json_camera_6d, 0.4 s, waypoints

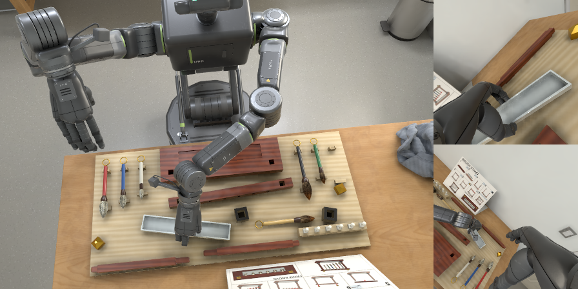R -281 -50 766, 2 41 91, 28 88 -39, 96, tips 15 -12 123, 21 106 124, 4 106 125, -13 107 122, -28 104 102. L -97 259 1046, 2 41 91, 12 -91 40, 45, tips 15 -16 124, 24 -76 125, 6 -76 125, -10 -40 60, -21 -39 54. Base. Camera 1090, -2 -41 -91
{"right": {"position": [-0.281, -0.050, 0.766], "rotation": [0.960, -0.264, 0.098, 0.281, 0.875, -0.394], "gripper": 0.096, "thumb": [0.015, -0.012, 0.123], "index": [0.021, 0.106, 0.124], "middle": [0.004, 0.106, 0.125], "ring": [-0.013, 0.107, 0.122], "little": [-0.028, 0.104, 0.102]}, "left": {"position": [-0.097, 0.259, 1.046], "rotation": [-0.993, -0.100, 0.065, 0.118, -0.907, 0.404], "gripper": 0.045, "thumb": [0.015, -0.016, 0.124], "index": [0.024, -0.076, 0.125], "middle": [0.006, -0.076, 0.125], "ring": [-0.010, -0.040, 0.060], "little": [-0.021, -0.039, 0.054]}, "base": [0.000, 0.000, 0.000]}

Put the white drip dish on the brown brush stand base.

{"right": {"position": [-0.281, -0.050, 0.766], "rotation": [0.960, -0.264, 0.098, 0.281, 0.875, -0.394], "gripper": 0.096, "thumb": [0.015, -0.012, 0.123], "index": [0.021, 0.106, 0.124], "middle": [0.004, 0.106, 0.125], "ring": [-0.013, 0.107, 0.122], "little": [-0.028, 0.104, 0.102]}, "left": {"position": [-0.091, 0.214, 1.012], "rotation": [-0.989, -0.087, 0.123, 0.129, -0.910, 0.394], "gripper": 0.030, "thumb": [0.016, -0.039, 0.119], "index": [0.023, -0.064, 0.123], "middle": [0.006, -0.064, 0.122], "ring": [-0.010, -0.042, 0.056], "little": [-0.021, -0.041, 0.051]}, "base": [0.000, 0.000, 0.000]}
